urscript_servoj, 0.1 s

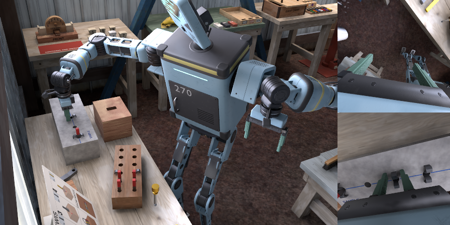R joints 91 83 -86 97 -93 78 -136, 404 -533 123, 0 1 -100, -50 -87 0, 34. L joints 33 101 10 128 -65 103 -139, 290 405 361, 0 0 -100, 0 -100 0, 110. Torso joints 474. Base. Camera 1240 648 1095, -68 -47 -56, -58 81 3
servoj([1.5874, 1.4469, -1.5011, 1.6876, -1.6255, 1.3616, -2.3729]) # right
rq_move(175) # right
servoj([0.5695, 1.7623, 0.1817, 2.2392, -1.1358, 1.7979, -2.4312]) # left
rq_move(0) # left
set_torso([0.474])
set_base([0.000, 0.000, 0.0000])

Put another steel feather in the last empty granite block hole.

servoj([1.5946, 1.4531, -1.4937, 1.6947, -1.6226, 1.3755, -2.3725]) # right
set_base([0.000, 0.000, 0.0001])
